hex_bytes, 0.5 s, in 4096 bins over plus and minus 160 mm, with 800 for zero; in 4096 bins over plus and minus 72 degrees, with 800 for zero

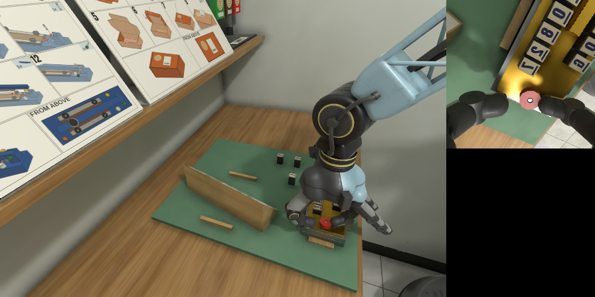R 183 456 346, 0 100 0, 100 0 2, 32, tips 0 -25 158, 30 125 157, 0 30 161, -30 122 159. Camera 511, -4 56 83, 100 8 0

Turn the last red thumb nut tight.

81F92B7FC8008007FFD8A8008008008008008008007E97FE800800800
